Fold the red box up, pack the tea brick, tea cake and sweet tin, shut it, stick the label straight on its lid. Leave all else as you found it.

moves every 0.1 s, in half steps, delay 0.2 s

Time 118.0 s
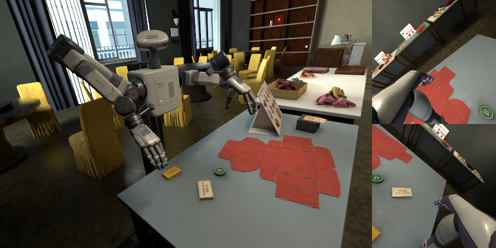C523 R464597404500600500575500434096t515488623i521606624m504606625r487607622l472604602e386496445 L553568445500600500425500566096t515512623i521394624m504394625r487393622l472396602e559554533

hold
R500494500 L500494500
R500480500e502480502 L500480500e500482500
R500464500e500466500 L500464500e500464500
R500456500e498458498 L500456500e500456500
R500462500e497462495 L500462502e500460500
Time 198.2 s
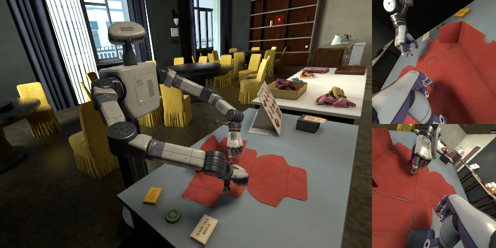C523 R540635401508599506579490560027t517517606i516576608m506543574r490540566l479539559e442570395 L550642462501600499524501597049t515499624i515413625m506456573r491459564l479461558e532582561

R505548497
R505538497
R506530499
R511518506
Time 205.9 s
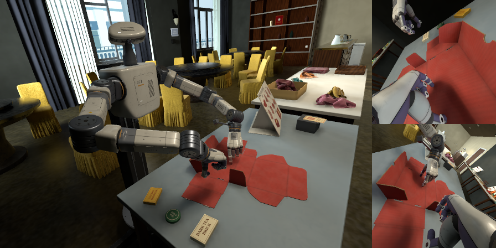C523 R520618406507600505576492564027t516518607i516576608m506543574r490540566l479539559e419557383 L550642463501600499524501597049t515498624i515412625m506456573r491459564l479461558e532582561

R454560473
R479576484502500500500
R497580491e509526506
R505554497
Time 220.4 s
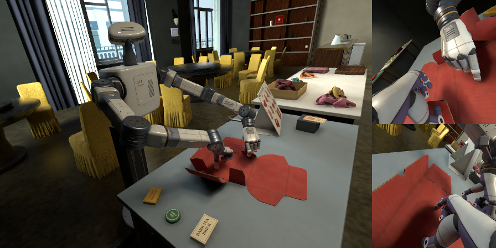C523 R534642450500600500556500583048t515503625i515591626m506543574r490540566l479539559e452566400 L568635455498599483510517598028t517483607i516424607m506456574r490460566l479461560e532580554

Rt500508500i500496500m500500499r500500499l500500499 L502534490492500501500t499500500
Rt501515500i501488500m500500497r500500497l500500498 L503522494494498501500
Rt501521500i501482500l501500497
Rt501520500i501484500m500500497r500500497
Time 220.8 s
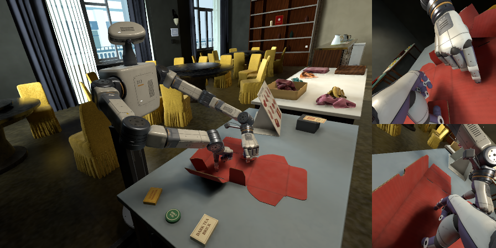C523 R534642450501600501556499583049t515503624i515590626m506543574r490540566l479539559e452567400 L567641451498597477510524597028t516483607i516424607m506456574r490460566l479461560e529586552

Rt501514500i501488500m500500497r500500497l501500497
Rt501508500i501493500m500500497r500500497
Rt500505500i500496500m500500497r500500497l500500498
Rt500502500i500497500m500500497r500500497l500501498
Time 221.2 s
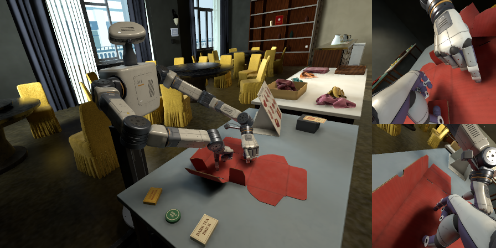C523 R535642450500600500556499583043t515507625i515588626m507543570r490540562l479539556e453566400 L567642452498597476509524597028t516483607i516424607m506456574r490460566l479461560e529587552

R495534495t500501500i500499500r500501498 Lt501499500
Rt501500500i500500501m500501499r500502500l500501500
Rt500499500i500501500m500500501r500502501l500500501
Rt500498500m500500503r499501502l500500502
Ri500502500m500500503r500500503l500500502
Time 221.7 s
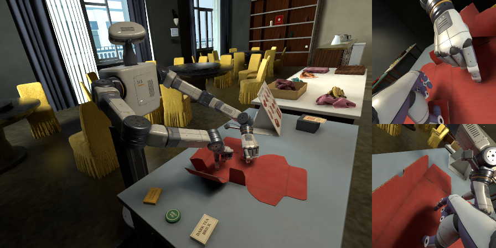C523 R535642450500600500556500583044t515507624i515588626m507544566r490540559l479540553e453566400 L567642452498597476509524597027t516482607i516424607m506456574r490460566l479461560e529587552

Rm500500503l500500503
Rm500500502r500499502
Rt500497501m500500502r500499502
Rm500500502l501499501
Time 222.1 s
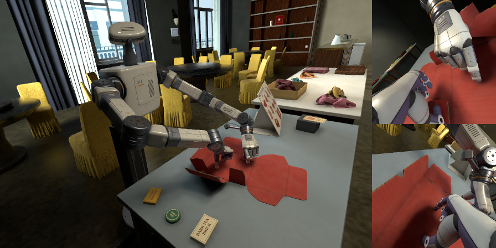C523 R535642450501600500556499583044t515507624i515588626m507544570r490541562l478540556e452567400 L567642452498597476509524597027t517482606i516424607m506456574r490460566l479461560e529587552

Rt500497500 L505506497t499500500
Ri500503500 L507508495t499501500
Rr500500501 L507508495
hold
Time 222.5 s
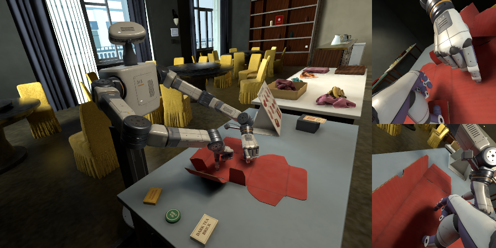C523 R535642450500600500556500583044t515507625i515588626m506544572r490540564l479539558e453566400 L567642451498597476509524597027t516482606i516424607m506456574r490460566l479461560e529587552

Rm500500501l500500501
hold
L504504499t501496500i501504500
L507490507504502501500t501495500
L513472517508502499500i500505500
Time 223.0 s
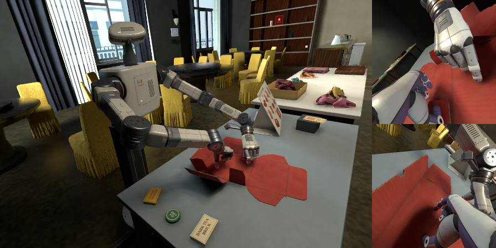C523 R535642450501600501556499583044t515507624i515588626m506544573r490540565l479539559e452567400 L567642451498597476509524597027t516483606i516424607m506456574r490460566l479461560e528587551

L519462528512500500500t500497500i500505500e524462525
L524464535516500499500t500498500i500505500
L529472544518500499500i500505500
L530482546520500500500t501497500i501505500
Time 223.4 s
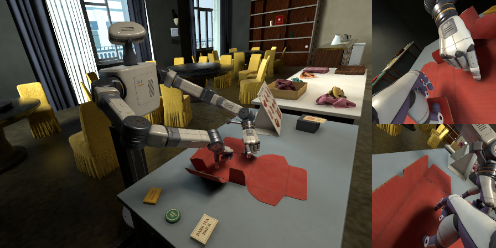C523 R535642450501600501556499583044t515507624i515588626m506544573r490540565l479539559e452567400 L569637455499598481510519598020t516478606i517430607m506456574r490460566l479461560e531582554

L527492541516500501500t501497500i501505500
L521500530512502500500t501496500i501505500
L518508515507510497500t500496500i500505500
L518510503503522494500t500496500i500505500
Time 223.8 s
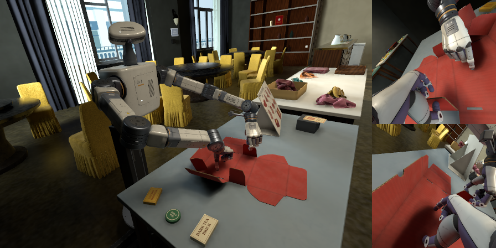C523 R535642450501600501556499583044t515507624i515588626m506544573r490540565l479539559e452567400 L575631466500600494510506599013t517474606i518436607m506457574r490460566l479461560e535576558

L517510497501530492500t500496500i500505500
L519510495501530492500t500496500i500505500
L519510497501530492500t500496500i500505500
L518512499501528492500t500496500i500505500
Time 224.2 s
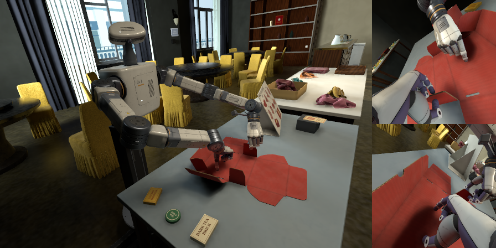C523 R535642450501600501556499583044t515507624i515588626m506544573r490540565l479539559e452567400 L578632468504600496527503596005t517469607i518442608m506457574r490460566l479461560e535575555

L514510499501518496500t500496500i500505500
Lt500496500
Lt500496500i500500499
Lt501498498i501503498
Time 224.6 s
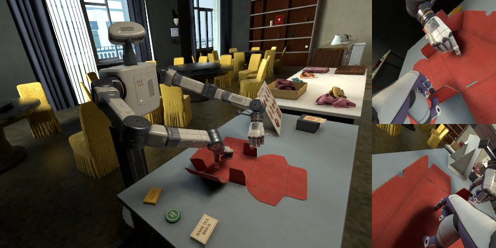C523 R535642450501600501556499583044t515507624i515588626m506544573r490540565l479539559e453567400 L580633468508600495542501591000t517465607i519447608m506457573r490460566l479461560e534573547

Lt501490493i502511493m500500499r500500498l500499498
Lt503483487i504518487m500500497r500500497l501500497
Lt503479486i504519485r500500497l501500497
Lt503479486i504520485m500500497r500500497l501499497
R495536495 L504504503500500498500m500500497r500500497l501499497
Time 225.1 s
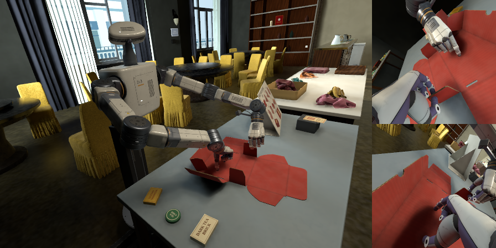C523 R535642450501600501556499583044t515507624i515588626m506544573r490540565l479539559e452567400 L580633467508600495542501591000t518463606i520449607m506457572r490460564l478461558e534573546

R495540495 L497500504499500496500m500500497r500500497
R495542495 L493496507497500495500i505520483m500500497r500500497l500500498
L488494512497500493500
R493542495 L481492515497500491500m500500497r500499497l500500498e507502562
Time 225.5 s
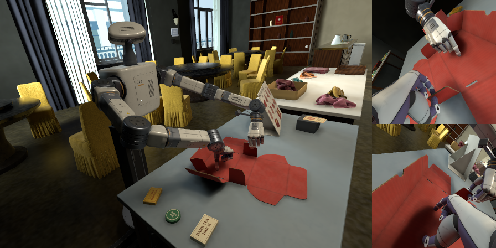C523 R535642450501600501556499583044t515507624i515588626m506544573r490540565l479539559e453567400 L580632468509599494542501591000t517463606i519449608m506456568r490460561l479460555e534574549

L477492516496500491500
L472494517495500493500
L470496521496498491500m500499498r500499499l500499499
L470500521496498491500
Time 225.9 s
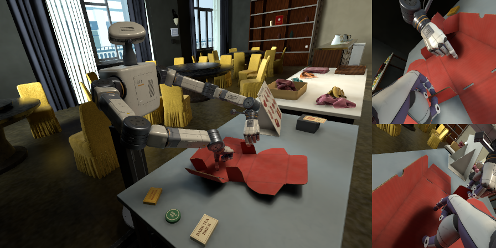C523 R535642450501600501556499583044t515507624i516588626m506544573r490540565l479539559e453567400 L576629470516598491542502591000t518463606i519449608m506456565r490459557l479460552e535574560

L468504521496500491500
L468510521496500491500r499499499l500499499
L468514521496500491500
L468518521496500491500
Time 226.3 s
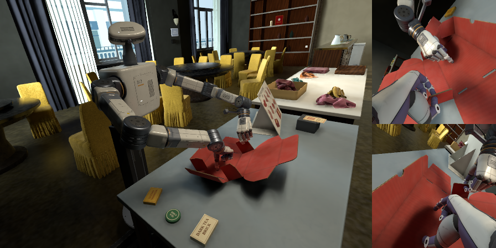C523 R535642450501600501556499583044t515507624i516588626m506544573r490540565l479539559e453567400 L569628474523596487542503591000t517463606i519449608m507455563r490458557l478459551e535576572

L470522521496500491500
L472526519496500491500e488504543
L477528516496500491500e490502535
L481528513497498493500
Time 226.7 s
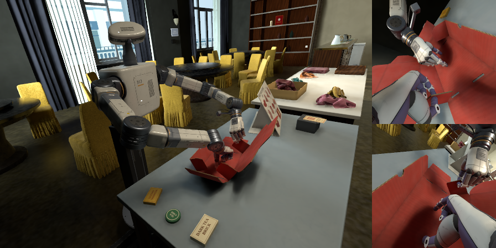C523 R535642450501600501556499583044t515507624i516588626m506544573r490540565l479539559e453567400 L563629477530594483543503590000t517463606i519449608m507455563r490458556l478458551e532577582

L486530512499498496500
L490526508498500498500
L495524507
L499522504
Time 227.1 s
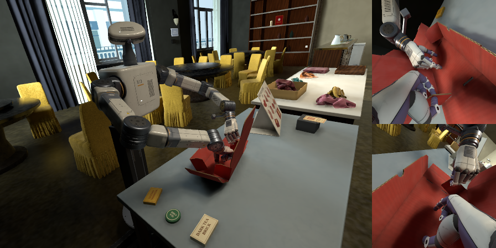C523 R535642450501600501556499583044t515507624i515588626m506544573r490540565l479539559e453567400 L558632480537591479543504590000t517463607i519449608m507455563r490458556l478458551e530578588

L502522502
L506522501
L508524499
L508526499
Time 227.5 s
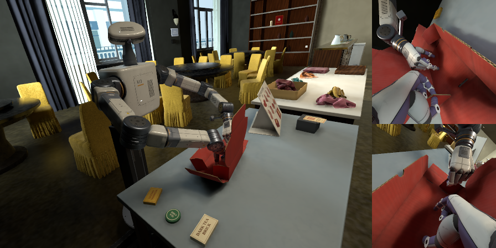C523 R535642450501600500556499583044t514507624i515588626m506544573r490540565l479539559e453567400 L556635481537590478543504590000t517463607i519449607m507455563r490458556l478458551e529579589

L508528499
L510530500
L510530500504498503500
Li504519486r500499500
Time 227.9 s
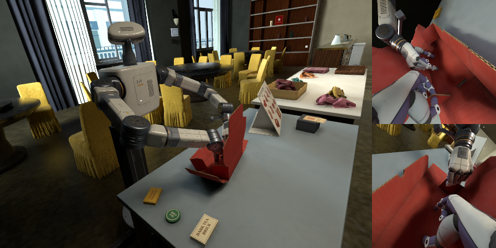C523 R534642450501600500556499583044t514507624i515588626m506544573r490540565l479539559e453567400 L556635481538590477543505590000t517463606i519449607m507455563r490458556l478458551e529580589

hold
hold
R493500495e497482491
R491458496
R498416502t501497500i501500500m500500501r500500501l500500501
